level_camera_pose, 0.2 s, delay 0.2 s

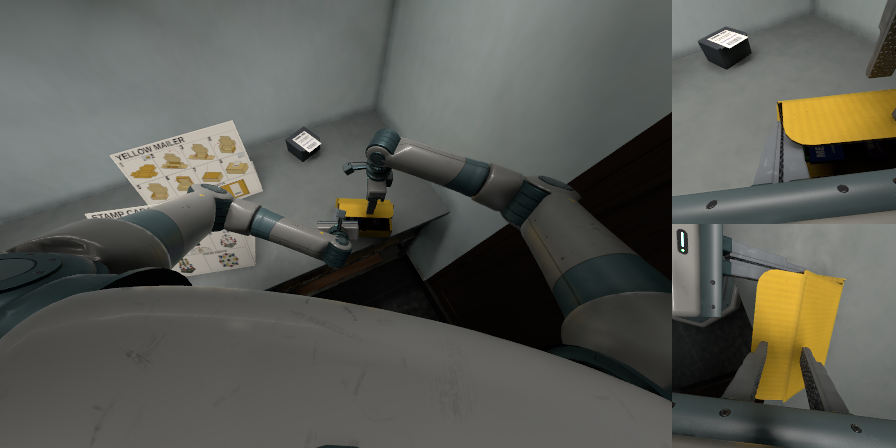R 115 686 417, 0 100 0, 5 0 100, 45. L 9 758 428, 3 59 81, 100 -3 -2, 1. Base. Camera 874, 0 90 45, 100 0 0
R529672354500600500505500600045 L502689357503559581600497498001 B500500500

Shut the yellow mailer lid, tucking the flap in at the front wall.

L502690357503559581600497498048
